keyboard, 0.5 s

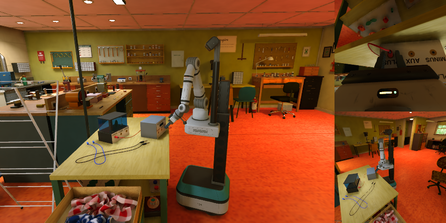R -11 516 1441, -62 75 24, -35 1 -94, 29. Base. Camera 569, 0 26 97, 100 1 0

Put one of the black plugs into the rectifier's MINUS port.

> d16 r42 s6
